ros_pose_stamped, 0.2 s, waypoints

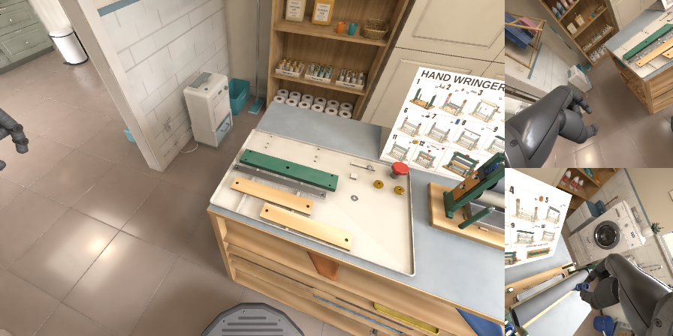R 364 -676 1132, -24 -3 -97, 15 -99 -1, 5, tips 16 32 124, 16 58 126, 7 45 63, -10 43 56, -22 42 51. L 327 403 1163, 0 0 -100, -94 34 0, 11, tips 15 -28 124, 15 -66 125, 6 -43 74, -10 -40 66, -22 -39 60. Base. Head 0 50. Camera 71 -1 1438, 64 0 -77, 0 -100 0
right_pose: {position: {x: 0.3638, y: -0.6760, z: 1.1323}, orientation: {x: 0.990, y: 0.075, z: -0.120, w: 0.004}}
right_gripper: {position: 0.0046}
right_thumb: {thumb_x: 0.0159, thumb_y: 0.0322, thumb_z: 0.1242}
right_index: {index_x: 0.0161, index_y: 0.0582, index_z: 0.1256}
right_middle: {middle_x: 0.0066, middle_y: 0.0453, middle_z: 0.0630}
right_ring: {ring_x: -0.0103, ring_y: 0.0427, ring_z: 0.0562}
right_little: {little_x: -0.0219, little_y: 0.0417, little_z: 0.0511}
left_pose: {position: {x: 0.3267, y: 0.4031, z: 1.1630}, orientation: {x: 0.575, y: -0.818, z: 0.000, w: 0.001}}
left_gripper: {position: 0.0115}
left_thumb: {thumb_x: 0.0149, thumb_y: -0.0281, thumb_z: 0.1242}
left_index: {index_x: 0.0154, index_y: -0.0662, index_z: 0.1255}
left_middle: {middle_x: 0.0062, middle_y: -0.0430, middle_z: 0.0738}
left_ring: {ring_x: -0.0103, ring_y: -0.0405, ring_z: 0.0660}
left_little: {little_x: -0.0217, little_y: -0.0388, little_z: 0.0597}
base: {forward: 0.0000, left: 0.0000, turn_left: 0.000}
head: {pan: -0.001, tilt: 0.873}

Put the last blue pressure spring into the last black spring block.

right_pose: {position: {x: 0.3338, y: -0.7360, z: 1.1323}, orientation: {x: 0.993, y: 0.016, z: -0.120, w: -0.001}}
right_gripper: {position: 0.0000}
right_thumb: {thumb_x: 0.0166, thumb_y: 0.0419, thumb_z: 0.1214}
right_index: {index_x: 0.0168, index_y: 0.0491, index_z: 0.1227}
right_middle: {middle_x: 0.0065, middle_y: 0.0448, middle_z: 0.0631}
right_ring: {ring_x: -0.0107, ring_y: 0.0423, ring_z: 0.0557}
right_little: {little_x: -0.0212, little_y: 0.0408, little_z: 0.0518}
left_pose: {position: {x: 0.3270, y: 0.4038, z: 1.1626}, orientation: {x: 0.572, y: -0.821, z: -0.002, w: 0.001}}
left_gripper: {position: 0.0106}
left_thumb: {thumb_x: 0.0150, thumb_y: -0.0288, thumb_z: 0.1243}
left_index: {index_x: 0.0152, index_y: -0.0657, index_z: 0.1254}
left_middle: {middle_x: 0.0058, middle_y: -0.0433, middle_z: 0.0734}
left_ring: {ring_x: -0.0103, ring_y: -0.0406, ring_z: 0.0661}
left_little: {little_x: -0.0215, little_y: -0.0388, little_z: 0.0597}
base: {forward: 0.0000, left: 0.0005, turn_left: 0.000}
head: {pan: 0.004, tilt: 0.863}
